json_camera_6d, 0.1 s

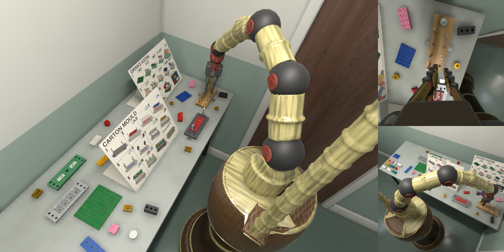R 125 -221 1360, -11 66 75, 97 22 -5, 16. Base. Camera 993, 11 -65 -75
{"arm": {"position": [0.125, -0.221, 1.360], "rotation": [0.195, -0.721, 0.665, 0.975, 0.217, -0.049], "gripper": 0.016}, "base": [0.000, 0.000, 0.000]}

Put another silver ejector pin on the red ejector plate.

{"arm": {"position": [0.131, -0.222, 1.399], "rotation": [0.195, -0.728, 0.657, 0.975, 0.218, -0.049], "gripper": 0.016}, "base": [0.000, 0.000, 0.000]}
